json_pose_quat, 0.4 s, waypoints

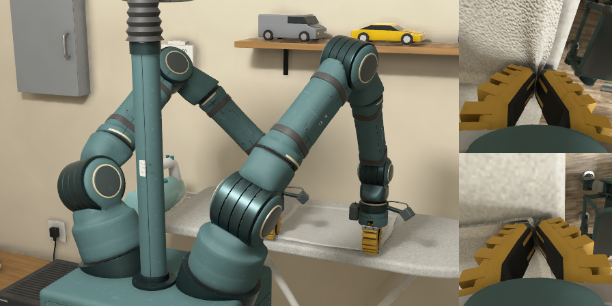R 481 -329 894, 0 0 -100, -100 -4 0, 2. L 472 -66 895, 0 0 -100, -100 -4 0, 1. Camera -1028 -663 1521, 87 42 -25, 43 -90 -1
{"right": {"position": [0.481, -0.329, 0.894], "rotation": [0.001, -0.721, 0.693, -0.001], "gripper": 0.002}, "left": {"position": [0.472, -0.066, 0.895], "rotation": [0.001, -0.720, 0.694, -0.002], "gripper": 0.001}}

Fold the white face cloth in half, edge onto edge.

{"right": {"position": [0.493, -0.328, 0.910], "rotation": [-0.001, -0.721, 0.693, 0.000]}, "left": {"position": [0.483, -0.065, 0.911], "rotation": [0.001, -0.720, 0.694, 0.001]}}
